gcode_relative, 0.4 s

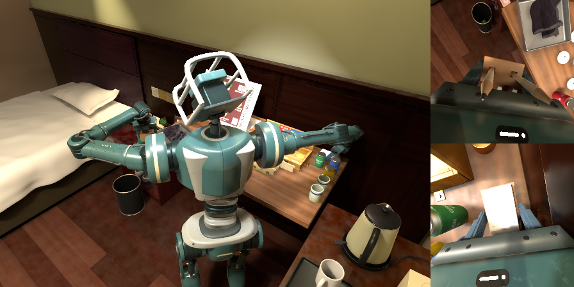R 303 -714 301, 33 26 -91, 62 -78 1, 68. L 469 270 463, 42 0 -91, 0 -100 0, 72. Base. Camera -771 168 1239, 80 -17 -57, -20 -98 0

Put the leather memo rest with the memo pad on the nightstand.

T1 G91 G1 X-3.3 Y2.8 Z35.1 A0.5 B0.4 C0.0 S61.0
T2 G91 G1 X13.1 Y21.6 Z-25.6 A0.0 B0.0 C0.0 S61.9
